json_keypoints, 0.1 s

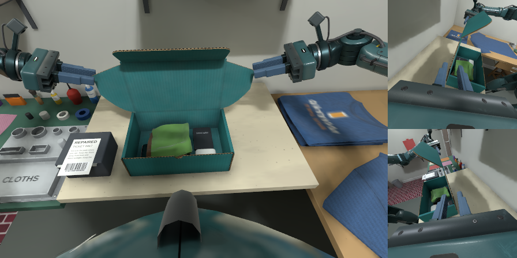R 551 -199 229, 16 93 -33, 99 -16 2, 24. L 544 239 228, 17 -92 -35, -98 -18 -1, 24. Base. Head -3 48. Camera 108 -4 496, 67 -4 -74, -5 -100 0
{"right": {"points": [531.9, -310.5, 268.8, 528.9, -195.2, 228.9, 572.4, -202.2, 229.9]}, "left": {"points": [522.8, 349.8, 269.4, 522.0, 235.2, 227.6, 565.2, 243.1, 228.2]}, "base": [0.0, 0.0, 0.000], "head": [-0.053, 0.838]}

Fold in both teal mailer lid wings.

{"right": {"points": [532.4, -292.4, 262.0, 528.9, -177.1, 222.2, 572.4, -184.2, 222.6]}, "left": {"points": [525.3, 332.6, 263.8, 524.2, 218.0, 222.0, 567.3, 226.0, 222.0]}}
